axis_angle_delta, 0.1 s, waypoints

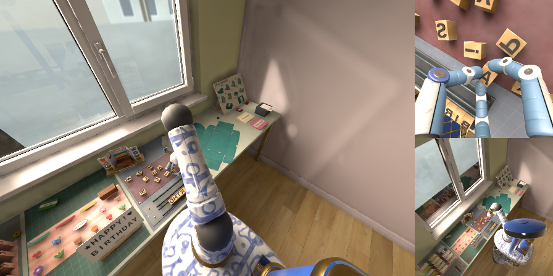R 476 -100 794, 7 43 -90, -15 -89 -44, 19, tips 0 -11 141, 20 5 144, -21 6 144. Base. Head -46 44. Camera -3 92 1537, 50 -52 -69, -72 -69 0

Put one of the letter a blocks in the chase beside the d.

position: 0.0 0.0 0.7; gripper: 3.4; thumb: 0.0 -1.6 0.7; index: 0.2 0.6 0.3; middle: -0.1 0.5 0.3
base: 0.0 0.0 0.0
head: 0.3 0.1
